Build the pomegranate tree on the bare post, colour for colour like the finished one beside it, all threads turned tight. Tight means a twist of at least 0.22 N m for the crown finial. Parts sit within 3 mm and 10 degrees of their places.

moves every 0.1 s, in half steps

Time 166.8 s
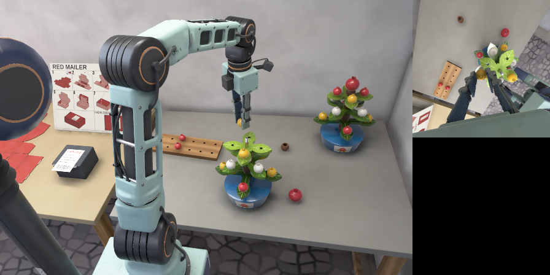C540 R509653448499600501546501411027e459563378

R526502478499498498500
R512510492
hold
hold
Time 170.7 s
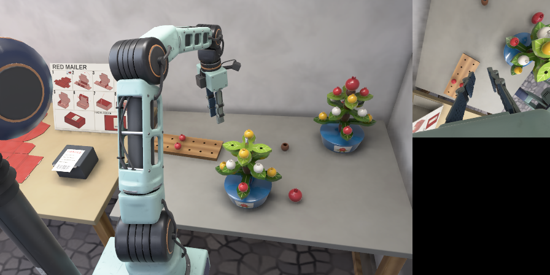C540 R486668478500600500547500412038e456573398

R421558540
R419558538
R418558537
R421556534
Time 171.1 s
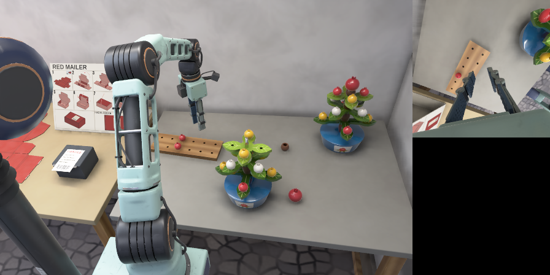C540 R468681486501600500547499412038e450578405

R418558534
R420560533
R421562534
R433560529
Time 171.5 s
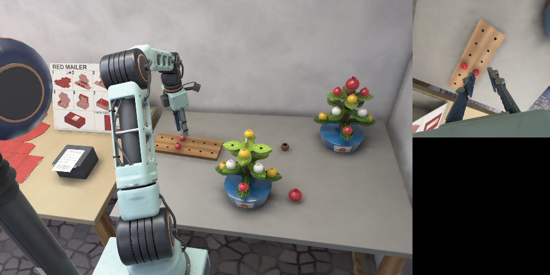C540 R451694493501600500547499412038e443585413

R447554522501500502500
R466542513
R482528507
R494516502e490508506
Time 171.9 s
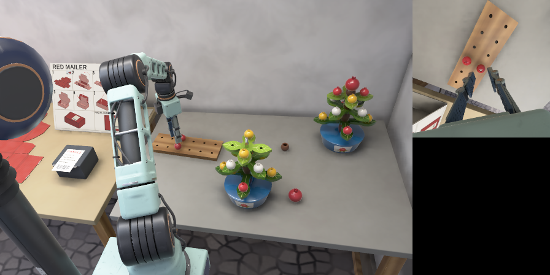C540 R445702496500600500547500412038e439591418

R500506500
hold
hold
hold
hold
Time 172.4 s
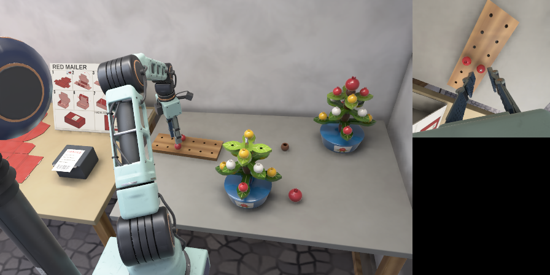C540 R445703496500600500547500412037e438591418

R501516502
R500534503
R500546503
R501544502
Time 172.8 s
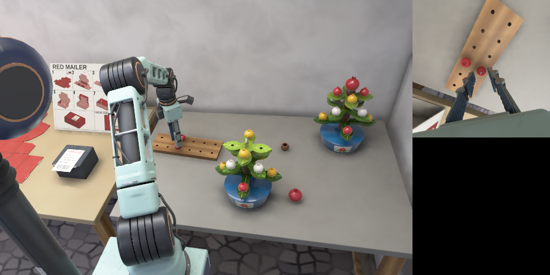C540 R445709496500600500547500412038e438594420

R502534499
R500520500
R500508500
hold
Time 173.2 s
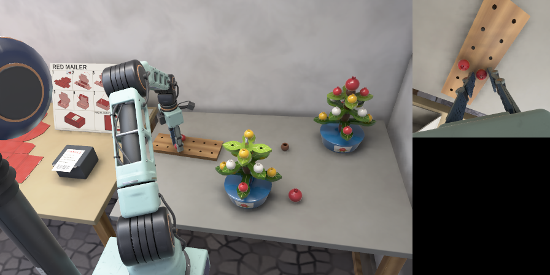C540 R445714496500600500547500412037e438596422

hold
R500500500500500500482
hold
hold
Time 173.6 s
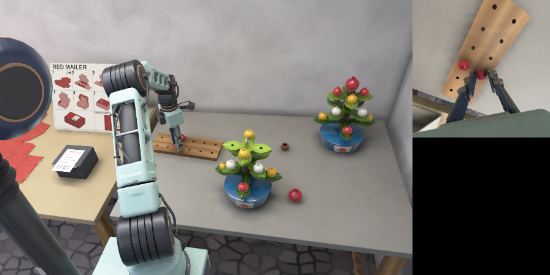C540 R445714496500600500547500412032e438596422

hold
hold
hold
R500496500
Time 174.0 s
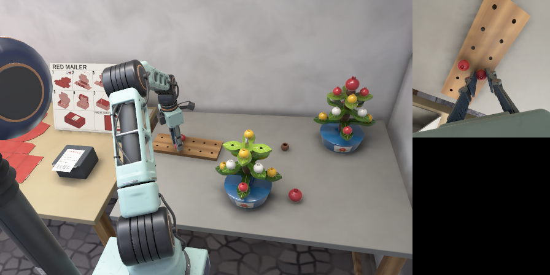C540 R445714496500600500547500412027e438596422

R500482500
R500464500
R505440496
R511420491
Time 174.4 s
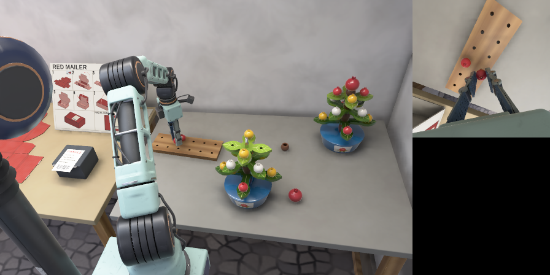C540 R446705496500600500547500412027e439593419

R521408479
R535408470
R547412459
R553422454
